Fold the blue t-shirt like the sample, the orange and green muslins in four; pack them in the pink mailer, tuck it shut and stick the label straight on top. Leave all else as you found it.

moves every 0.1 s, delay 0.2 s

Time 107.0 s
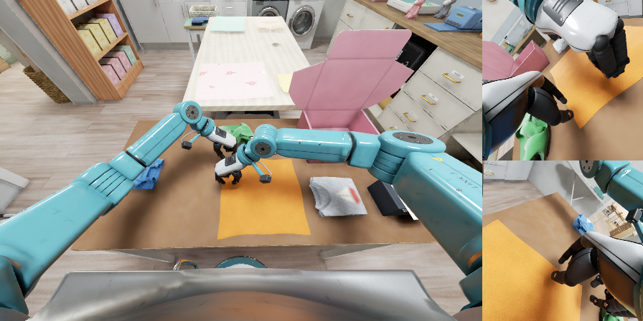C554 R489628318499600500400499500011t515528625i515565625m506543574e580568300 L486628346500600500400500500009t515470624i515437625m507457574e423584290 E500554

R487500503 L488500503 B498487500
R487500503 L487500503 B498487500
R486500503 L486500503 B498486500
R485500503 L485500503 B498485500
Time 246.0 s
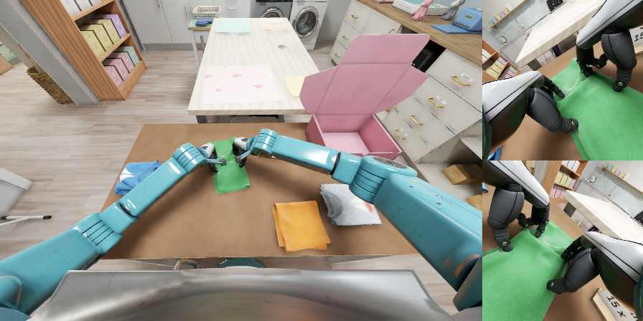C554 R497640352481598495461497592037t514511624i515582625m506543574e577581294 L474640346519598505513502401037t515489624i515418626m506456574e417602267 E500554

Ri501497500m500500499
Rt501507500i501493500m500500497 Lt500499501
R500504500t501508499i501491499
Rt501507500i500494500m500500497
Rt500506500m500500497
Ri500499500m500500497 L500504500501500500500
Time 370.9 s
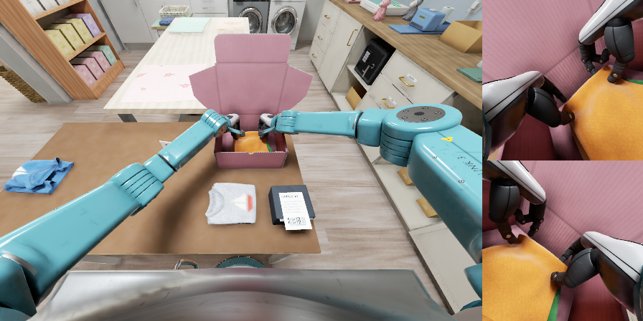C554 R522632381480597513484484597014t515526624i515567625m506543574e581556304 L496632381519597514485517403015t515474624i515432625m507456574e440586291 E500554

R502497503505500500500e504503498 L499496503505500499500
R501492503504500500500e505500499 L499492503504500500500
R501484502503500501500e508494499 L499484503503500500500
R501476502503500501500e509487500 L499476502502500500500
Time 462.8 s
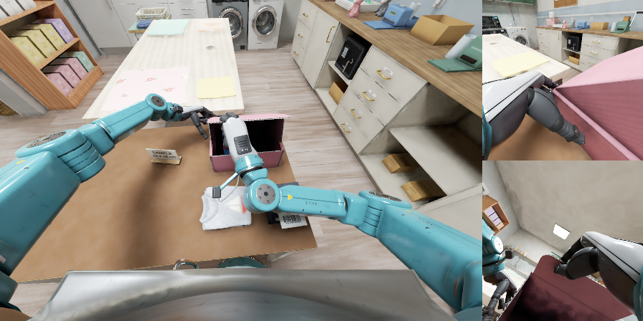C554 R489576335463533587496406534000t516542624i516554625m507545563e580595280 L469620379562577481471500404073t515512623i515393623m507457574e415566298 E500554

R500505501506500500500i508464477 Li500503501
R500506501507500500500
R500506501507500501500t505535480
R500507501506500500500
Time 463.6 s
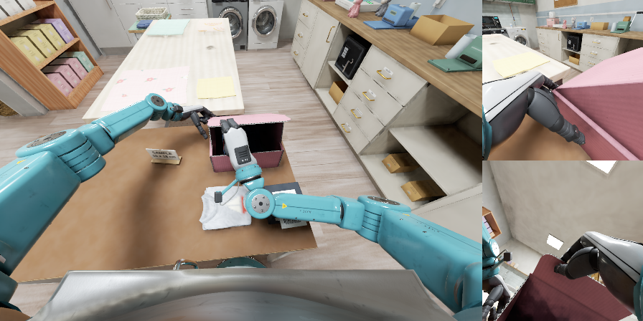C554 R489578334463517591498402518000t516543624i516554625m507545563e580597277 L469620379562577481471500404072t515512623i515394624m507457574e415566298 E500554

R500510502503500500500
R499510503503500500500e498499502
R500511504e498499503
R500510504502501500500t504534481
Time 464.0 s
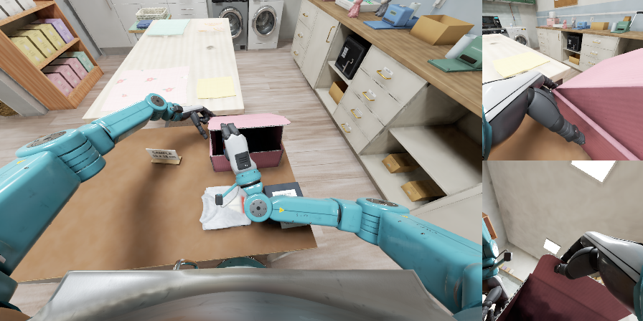C554 R489581333463511592499401512000t516543624i516554625m507545563e580598277 L469620379562577481471500404072t515512623i515393623m507457574e415566298 E500554

R500511505 L501501499500501500500i501505502
R499510505 Li502506502
R500509506500500499500 Li502508503
R500507506
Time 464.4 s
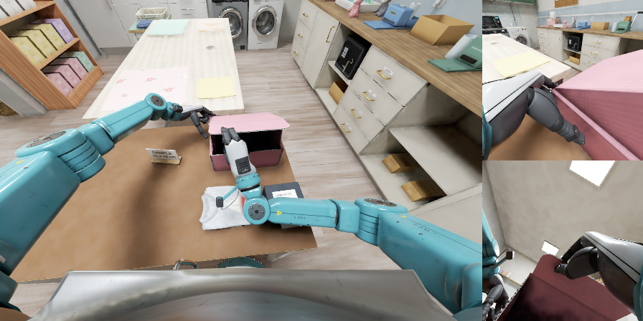C554 R489584333463508592500400509000t515543624i516554625m507545563e579598277 L468619379562577481471500404074t515512623i514391622m507457574e415566298 E500554

Li502509504
Li503510504
Li503512504
Li503513505
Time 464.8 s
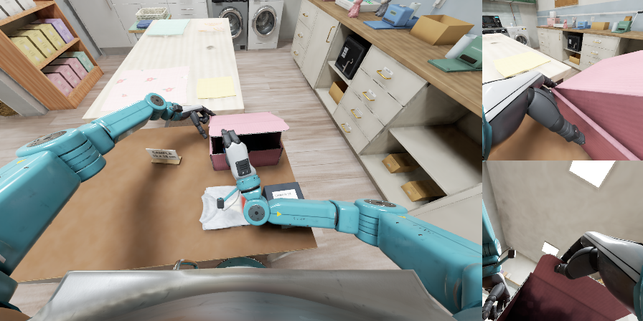C554 R489585333462508592499400508000t515543624i516554625m507545563e580598277 L468619380562576482472500404074t515512623i514390622m507457574e415566298 E500554

R499504507 Li503513505
R499505507 Li503513504
R499506508 Li503513504
R499506509500500499500t505535480i508464478
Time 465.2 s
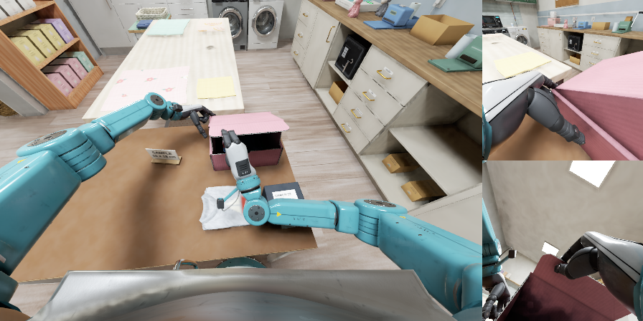C554 R489585332462508592500400508000t515544624i516554626m507545563e579598277 L468619380562576482472500404073t515512623i514392623m507457574e415566298 E500554

R499507510 Li504514505
R499507511
R499506512
R499506513499501499500 Li504514504
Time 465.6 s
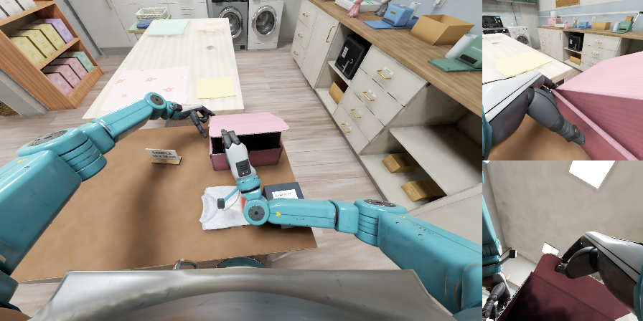C554 R489585333462507592499400507000t515546623i516556626m507545563e579598277 L468619380562576482472500404072t515512623i515393623m507457574e416566299 E500554

R498506515
R498506515500501499500 Li504515505
R499505515
R499506515 Li504518506
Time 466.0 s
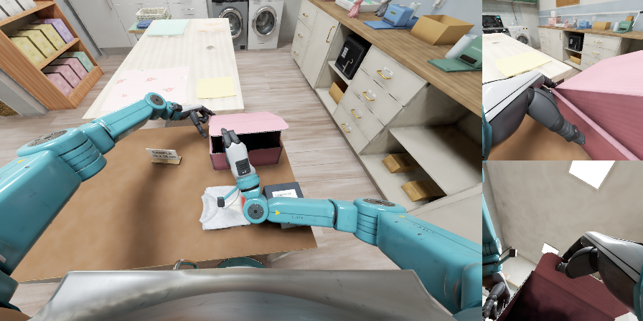C554 R489586334462505592500400506000t516547622i516558626m507545563e579598277 L468619380562576482473499404074t515512623i515391622m507457574e416566299 E500554

R499506517499501499500 Li504520506
R499506517t505528483i509459476 Li505520506
R499506517 Li505521506
R498506517
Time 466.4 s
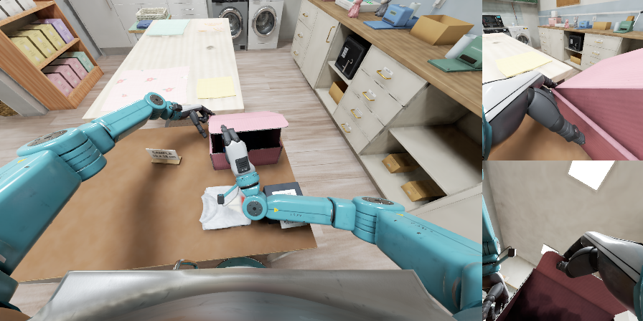C554 R488585336462504592500400504000t516551621i515561627m507545563e578597278 L468619380562576482473499404073t515512623i515392623m507457574e416566299 E500554

R498506517 Li505520506
R499504514
R499503511t506531481i509459477
R499504511
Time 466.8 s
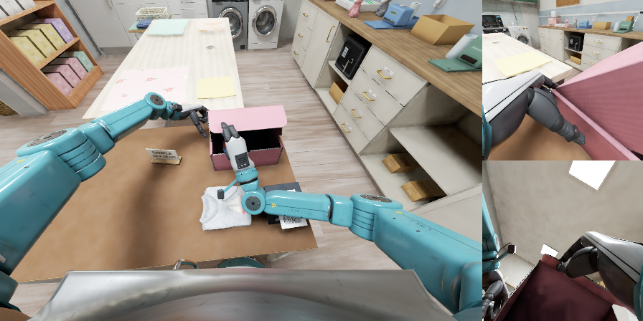C554 R488586340462504592500400504000t515547623i516560627m507545563e577597279 L468619380562576482472500404070t515512623i517397625m507457574e415566298 E500554

R498504512
Li502513503
Li502512503
Li502511503
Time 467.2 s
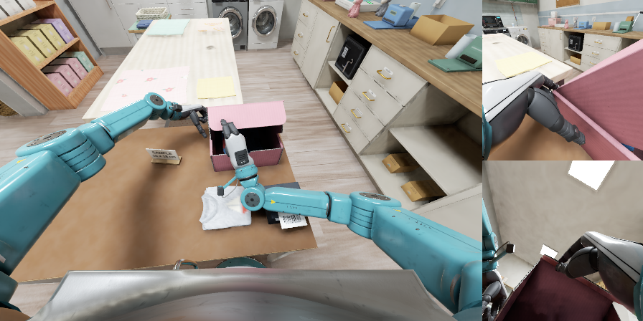C554 R488585342462503592500400503000t515546623i515560627m507545563e576596280 L468619380562577482472500404070t515512623i517398625m507457574e415566298 E500554

Li502510503
Li502509502
Li502508502
Li502508502
Li502508502m499499500
Li502507502
hold
Li502506502
hold
Li502505502
hold
Li502505502
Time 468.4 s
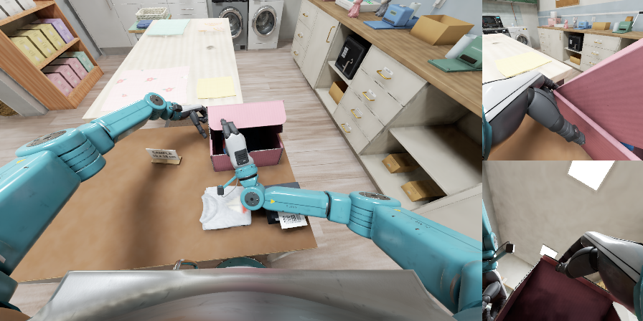C554 R488585342462503592500400503000t515546623i515560627m507545563e576596280 L468619380562576482472500404071t515512623i516396624m506456574e415566298 E500554

Lm501501500
Rt507533480i509460478 Li502505502
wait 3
Li502505502
hold
hold
Lm499500501
hold
Li502505502m499499500
hold
Lm500499500
Li502505502
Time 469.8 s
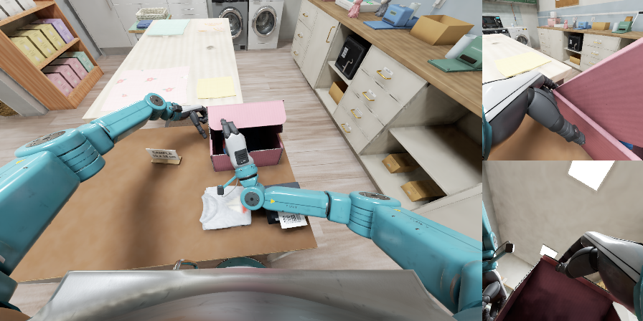C554 R488585342462503592500400503000t515546623i515560627m507545563e576596281 L468619380562576482472500404072t515512623i515394624m506456574e415566298 E500554

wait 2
Rt502507496i502486496
Rt498481502i500499500
Rt495469504 Li502505502
Rt496469502
Rt495468499i500500499
Rt497478498i500499500 Lm501500500
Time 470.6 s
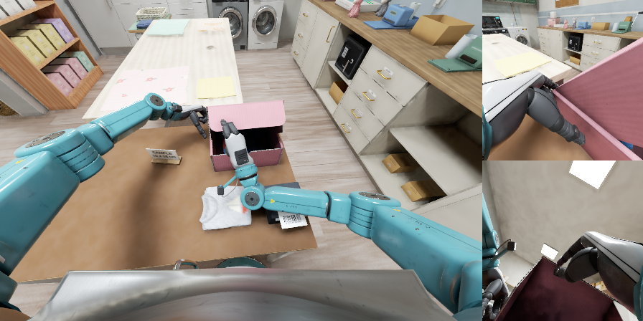C554 R488586343462505592499400505012t512525626i515560627m507545563e576596280 L468619379562576482472500404072t515512623i516395624m506456574e415566298 E500554

Rt498489499i500499500
Rt499499500i500499500 Li501504501
Ri500499500
Lm499500500
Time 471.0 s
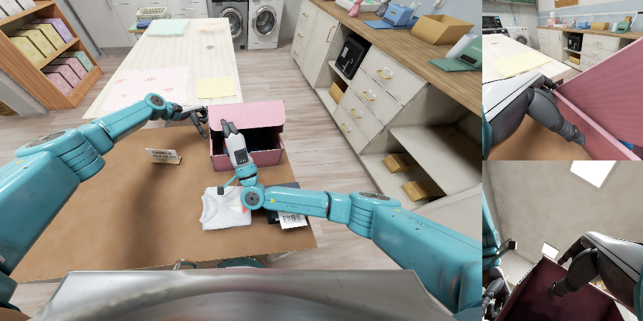C554 R488586343462506592499400506038t508501625i515562627m507545563e576596280 L468619379562576482471500404072t515512623i516395624m507456574e415566298 E500554

Rt500501500
Li501501500
Ri500499500 Li501500500
Lm500501500
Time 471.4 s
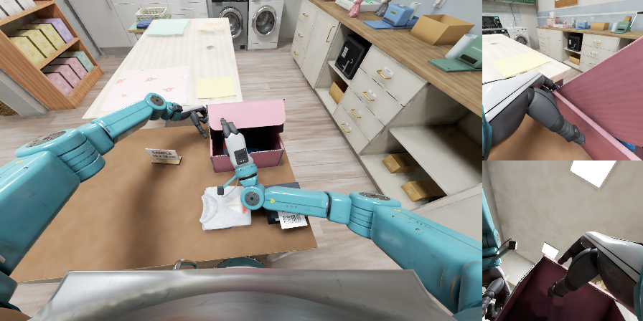C554 R488586343462506592499400506036t508503625i515563628m507545563e576596280 L468619379562576482471500404071t515512623i516397625m506456574e415566298 E500554

Li500499499
Ri500499500
Li500498499
hold
Ri500499500 Li500497499
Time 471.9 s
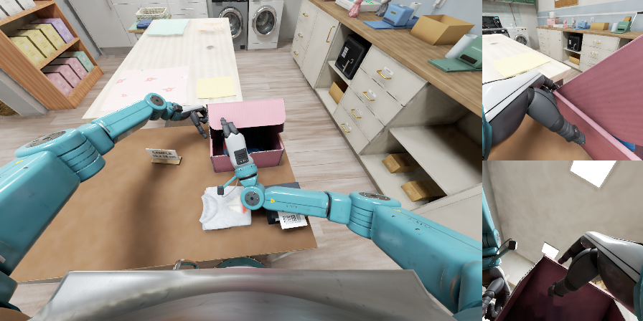C554 R488586343462506592499400506037t508503625i514566628m507545563e576596280 L468619379562576482471500404071t515512623i516397625m506457574e415566298 E500554

hold
Lm500499500
Ri500499500 Li500498499
hold
hold
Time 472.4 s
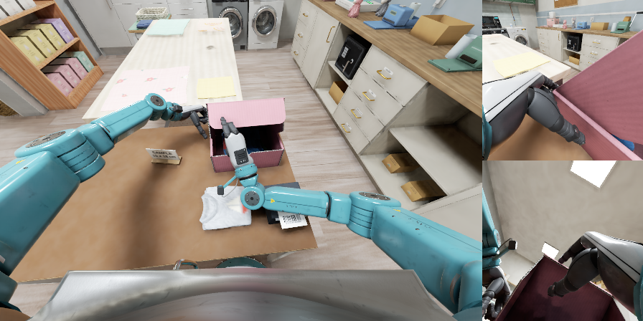C554 R488586343462506592499400506038t508503625i514567628m507545563e576596280 L469619379562576481471500404072t515512623i516394624m506456574e415566298 E500554

Ri500499500
hold
Li500499499
Ri500499500 Li500499499
Li500499499
Ri500499500 Li500499499
Li500498499
Ri500499500
Li500498498
Ri500499500 Li500497498
Ri500499500 Li500497498
Ri500499500 Li500497498
Ri500499500 Li500496498
Ri500499500 Lm500501500
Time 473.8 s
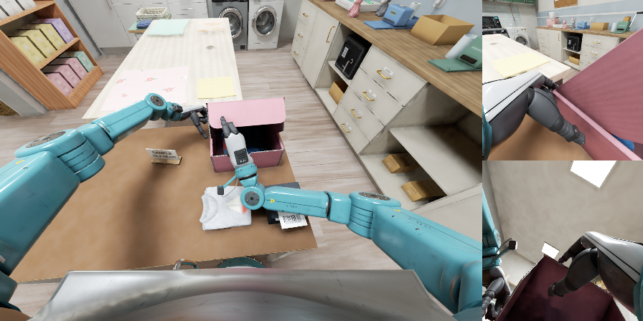C554 R488586343462506592499400506039t508503625i514569629m507545563e576596280 L469619379562577481471500404072t515512623i515394623m506457574e415566298 E500554

Ri500499500
R501501503499500500500i500499500
R501501503498499500500i500499500 Li501496498
R501502503496499500500i500499500 Li501496498
R500503503495500500500i500499500 Lm500499500
R500504502495500499500 Li500496498
R500504501495500499500i500499500
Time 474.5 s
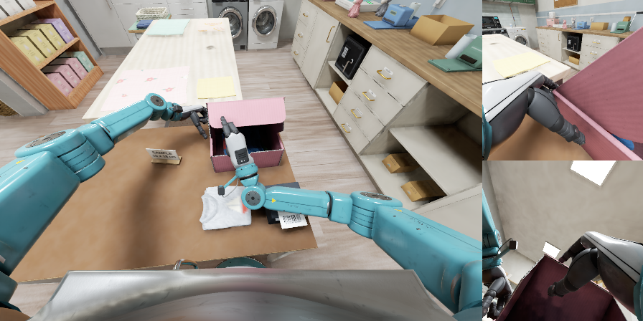C554 R488587343461509592499400509039t508503625i514570629m507545563e577596280 L469620379562577481471500404072t515512623i516393623m506457574e415566298 E500554

R501505501494500499500i500499500 Li500496498
R500506501494500499500
R500507501493500499500i500499500
R501507501493500499500
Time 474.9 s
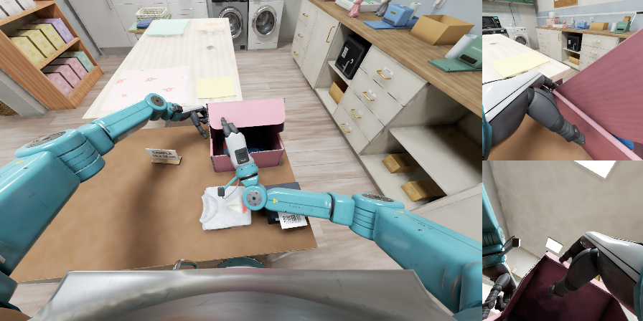C554 R488589343461516591498401516040t508503625i514572629m507545563e578597279 L469620379562576481471500404073t515512623i515392623m506456574e415566298 E500554

R501507500493500499500i500499500
R500508500493501499500e501499500
R500508500492501499500i500499500
R501508501492500499500 Li500497498
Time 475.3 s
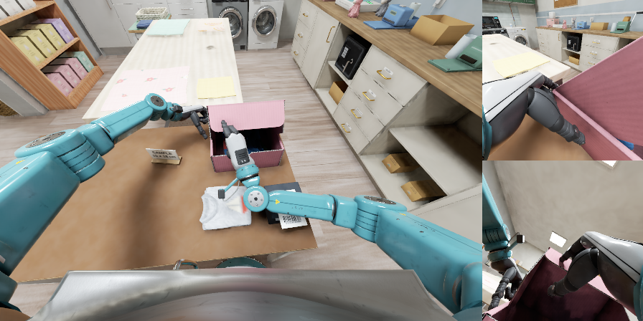C554 R488592342461524589497403525041t508503625i514573629m507545563e579597278 L469620379562577481471500404073t515512623i515392623m506456574e415566298 E500554

R501509500492500499500i500499500 Li500497498m500500501
R501510500492500499500
R500511500491500499500i500499500
R500511500492500499500i500499500
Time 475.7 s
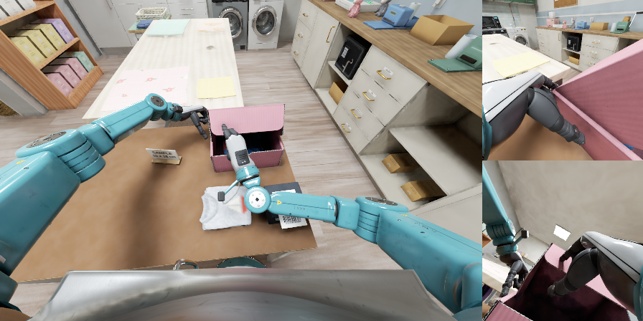C554 R488596341462535586495407536042t508503625i514575629m507545563e580598277 L469620379562576481471500404073t515512623i515392623m506456575e415566298 E500554

R500511500492500499500
R501511500492501499500i500499500
R501510500492501499500
R500510501493500499500i500499500
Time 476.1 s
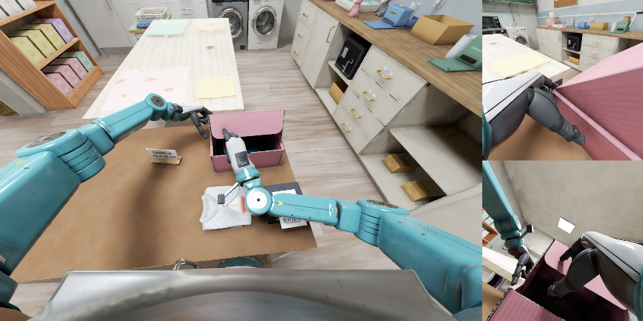C554 R488599340462543582494410544042t508503625i513576629m507545563e580599276 L469620379562576481471500404073t515512623i515392623m506456575e415566298 E500554

R500509501494500499500 Li501498498m500500499
R501509501494500499500
R501507501
hold
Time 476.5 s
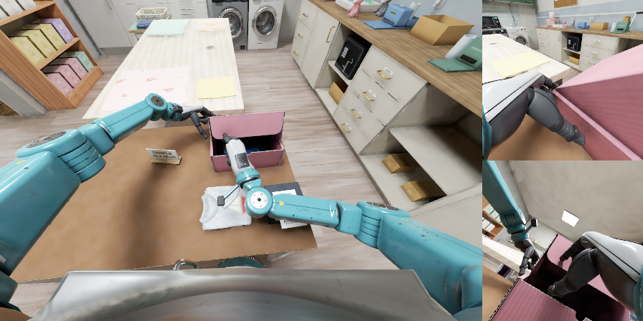C554 R488603339463550578493415552042t508503625i514576629m507545563e580599275 L469620379562576481471500404073t515512623i515392623m506456574e415566298 E500554

hold
hold
R500499501t507514499i502501495m500499508
R500498499i502502494 L500500500
R501497498499500500500i502505493 L496496501
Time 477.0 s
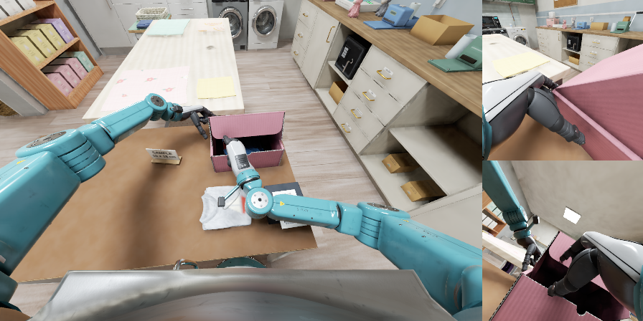C554 R488604338463552577493416553042t508504625i514575629m507545563e580599275 L469620379562576481471500404073t515512623i516392623m506456574e415566298 E500554

R501497497i500507496m499500506 L490492503i500498498
R500496497t501501500i500506499 L486488504
R500497497 L485487503
Ri500502502 L486486502500501500500i500497498
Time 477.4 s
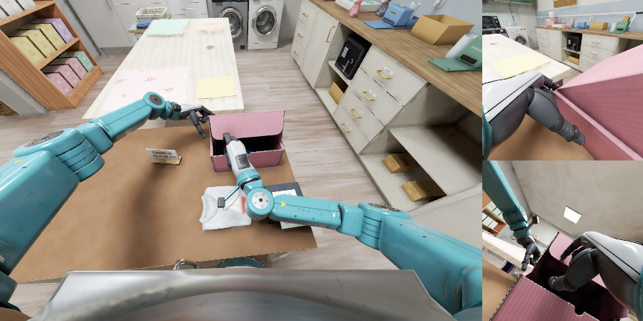C554 R488603337463552577493416554029t515517624i516578622m506544573e581599274 L466618380562577481470500404072t515512623i516393623m506456574e414565298 E500554

Ri499500502 L488485502501502501500
R500500501i499498502 L490483501502504502500i500499499
Ri499496502 L493483499503505502500i499500500
Ri500496502 L496482497504506503500
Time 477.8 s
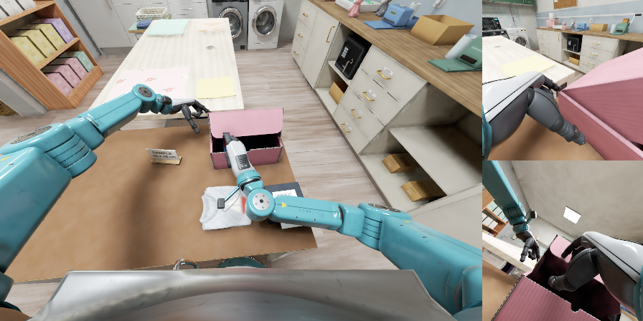C554 R489602336463552577493416554031t515517624i515582623m506544575e581599274 L461611381560577481468501405072t515512623i516394624m506456574e412561298 E500554

Ri500496501 L499481496505508504500i500498499
Ri500495501 L503480494505510505500e494486501
L506480492506512505500e494485501
Ri500496500 L509480491507513506500i500498499
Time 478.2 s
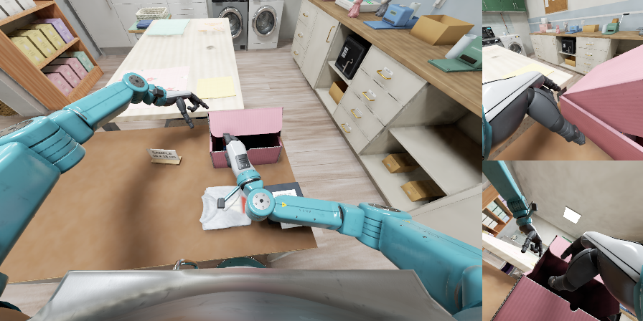C554 R489602337463552577493416554029t515517624i515578626m506544575e581599274 L459603379553582479457505410071t515512623i515397624m506456574e408557298 E500554

L511480490507513506500
Ri500497499 L513479490507514506500
L514479489507514506500
Ri500498500 L515478490508514507500
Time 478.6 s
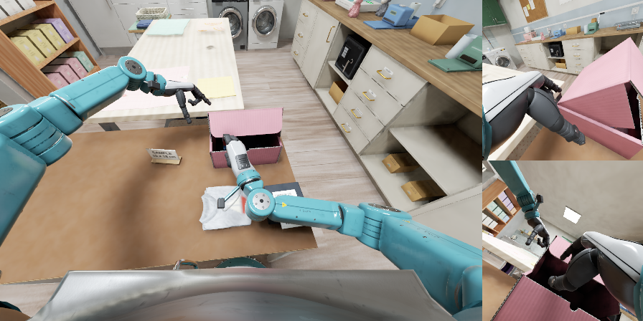C554 R489602336463552577493416554028t515517624i515576626m506544575e581599274 L463594374541589479440510421070t515512623i515399625m506456574e407551299 E500554

L514478491508514506500
L515480492507513506500
Ri500499500 L515481493506513506500
L515482494506512506500
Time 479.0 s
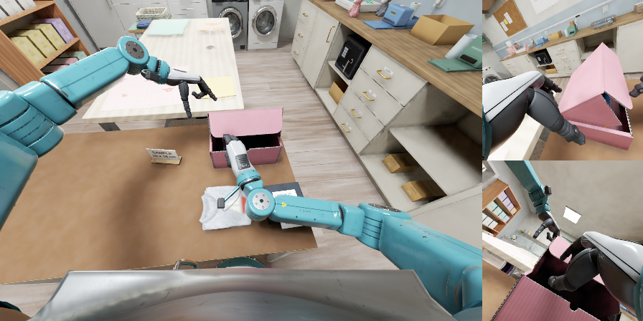C554 R489602337463552577493416554027t515517624i515575626m506544575e581599274 L468586371530594482426511434070t515512623i515399625m506456574e408546300 E500554

L515483494506511505500
Ri500500499 L515485495506511504500
L517487495506511504500
L518489496505510505500e513489504
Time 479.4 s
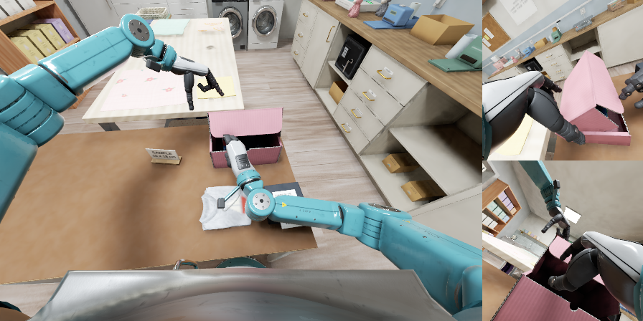C554 R489602336463552577493416554027t515517624i515575626m506544575e581599274 L474579368520597487415510449070t515512623i515399625m506456574e412542302 E500554

L519492496505509505500e514489505
L520495497505509504500e515492505
Ri500501501 L522499497505509504500
L523501497505508504500
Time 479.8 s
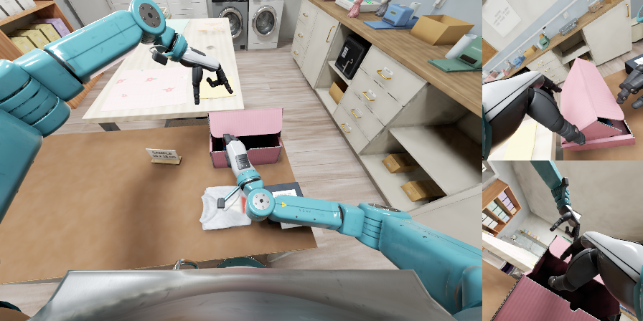C554 R489602337463552577493416554028t515517624i515576625m506544575e581599274 L483575367511599493407507464070t515512623i515399625m506456574e418538304 E500554

L523503497504508504500
R500500500 L523505496504508503500
L523506496504507503500
L522507497504507503500
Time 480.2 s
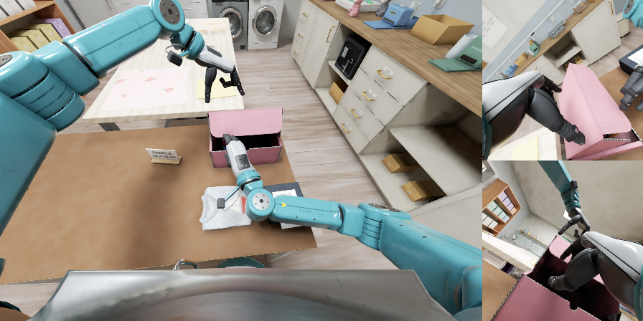C554 R489602337463552577493416554028t515517624i515577626m506544575e581599274 L491576366505600497403504475070t515512623i515399625m506456574e425537306 E500554

L521507498504506503500
L519507498503505502500
L515505498503504502500
Ri499499500 L509503499502503501500
